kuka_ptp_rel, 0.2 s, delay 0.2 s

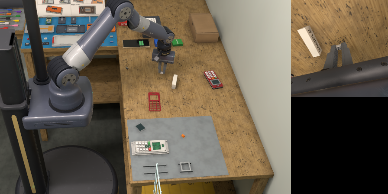R joints -25 54 73 1 53 131, 537 231 57, 0 1 -100, -96 27 1, 12. Torso joints 535. Base. Camera 223 -1339 1410, 11 71 -70, 99 -11 4

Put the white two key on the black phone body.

PTP_REL {A1 5.96, A2 -3.45, A3 6.95, A4 0.13, A5 -3.54, A6 -18.71}
GRIP(9.3)
